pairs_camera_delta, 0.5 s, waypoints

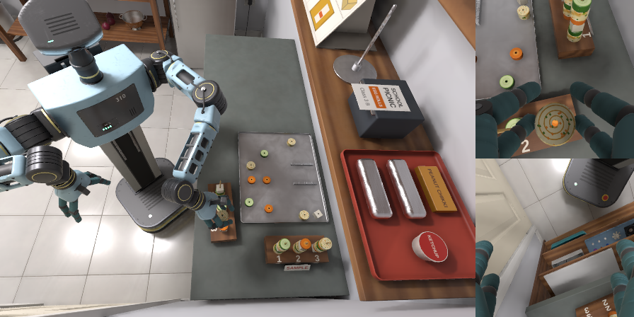R -461 120 755, -8 48 87, 41 -78 47, 112, tips 19 -66 131, 19 66 131, -19 66 131, -19 -66 131. L -40 191 826, 57 46 68, -12 86 -49, 26, tips 19 22 131, 19 -21 130, -19 -25 131, -19 26 131. Base. Camera 1027, 8 -48 -87

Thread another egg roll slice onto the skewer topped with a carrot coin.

R: position x=+0 y=+0 z=+0 rotation rx=+0.1 ry=+0.1 rz=+0.0 index index_x=+0 index_y=+0 index_z=+0 middle middle_x=+0 middle_y=+0 middle_z=+0 ring ring_x=+0 ring_y=+0 ring_z=+0 | L: position x=+4 y=+16 z=+27 rotation rx=-0.1 ry=+0.2 rz=+0.0 grip=-1 thumb thumb_x=+0 thumb_y=+0 thumb_z=+0 index index_x=+0 index_y=+0 index_z=+0 middle middle_x=+0 middle_y=+4 middle_z=-1 ring ring_x=+0 ring_y=-4 ring_z=-1 | base forward=+0 left=+0 turn_left=+0.0
